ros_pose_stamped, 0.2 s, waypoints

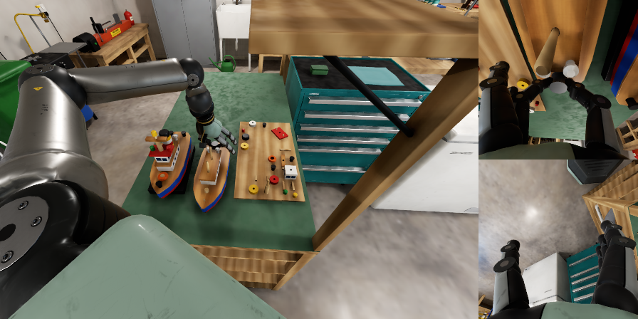R 379 -395 1134, 0 1 -100, 0 100 1, 126, tips 0 -75 145, 23 74 147, 0 74 147, -23 74 147. L 525 421 943, 21 3 -98, -34 94 -5, 14, tips 0 18 145, 23 -82 144, 0 -14 146, -23 -78 145. Base. Head 33 48. Camera 120 43 1465, 56 36 -75, 54 -84 0
right_pose: {position: {x: 0.3792, y: -0.3953, z: 1.1340}, orientation: {x: -0.001, y: 1.000, z: 0.003, w: 0.000}}
right_gripper: {position: 0.1261}
right_thumb: {thumb_x: 0.0000, thumb_y: -0.0753, thumb_z: 0.1451}
right_index: {index_x: 0.0230, index_y: 0.0736, index_z: 0.1467}
right_middle: {middle_x: 0.0000, middle_y: 0.0736, middle_z: 0.1467}
right_ring: {ring_x: -0.0230, ring_y: 0.0736, ring_z: 0.1467}
left_pose: {position: {x: 0.5249, y: 0.4212, z: 0.9428}, orientation: {x: -0.176, y: 0.979, z: -0.004, w: 0.107}}
left_gripper: {position: 0.0142}
left_thumb: {thumb_x: 0.0000, thumb_y: 0.0177, thumb_z: 0.1445}
left_index: {index_x: 0.0230, index_y: -0.0816, index_z: 0.1439}
left_middle: {middle_x: 0.0000, middle_y: -0.0142, middle_z: 0.1464}
left_ring: {ring_x: -0.0230, ring_y: -0.0778, ring_z: 0.1452}
base: {forward: 0.0000, left: 0.0000, turn_left: 0.000}
head: {pan: 0.572, tilt: 0.841}

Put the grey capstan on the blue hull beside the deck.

right_pose: {position: {x: 0.3792, y: -0.3960, z: 1.1337}, orientation: {x: 0.000, y: 1.000, z: 0.000, w: -0.001}}
left_pose: {position: {x: 0.5255, y: 0.4201, z: 0.9429}, orientation: {x: -0.173, y: 0.979, z: -0.004, w: 0.107}}
left_gripper: {position: 0.0000}
left_thumb: {thumb_x: 0.0000, thumb_y: 0.0078, thumb_z: 0.1406}
left_index: {index_x: 0.0230, index_y: -0.0821, index_z: 0.1438}
left_middle: {middle_x: 0.0000, middle_y: 0.0016, middle_z: 0.1398}
left_ring: {ring_x: -0.0230, ring_y: -0.0785, ring_z: 0.1448}
base: {forward: -0.0002, left: -0.0001, turn_left: 0.000}
